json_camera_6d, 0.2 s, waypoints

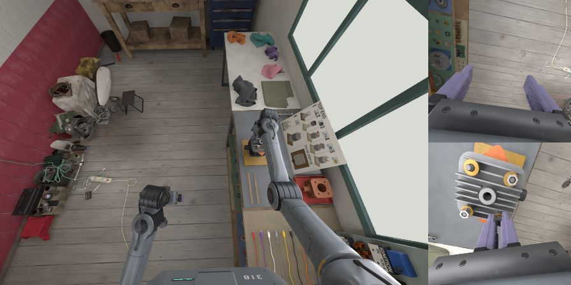R 261 -42 875, 0 40 92, -89 42 -18, 12. L -203 266 670, 0 40 92, -100 2 -1, 94. Base. Head -2 66. Camera 1009, 0 -40 -92
{"right": {"position": [0.261, -0.042, 0.875], "rotation": [0.456, 0.816, -0.356, -0.890, 0.418, -0.183], "gripper": 0.012}, "left": {"position": [-0.203, 0.266, 0.670], "rotation": [0.027, 0.915, -0.402, -1.000, 0.024, -0.011], "gripper": 0.094}, "base": [0.000, 0.000, 0.000], "head": [-0.027, 1.156]}

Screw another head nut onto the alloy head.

{"right": {"position": [0.261, -0.040, 0.874], "rotation": [0.004, 0.913, -0.408, -1.000, 0.003, -0.002], "gripper": 0.000}, "left": {"position": [-0.202, 0.267, 0.670], "rotation": [0.027, 0.915, -0.403, -1.000, 0.025, -0.010], "gripper": 0.094}, "base": [0.000, 0.000, 0.000], "head": [-0.027, 1.156]}
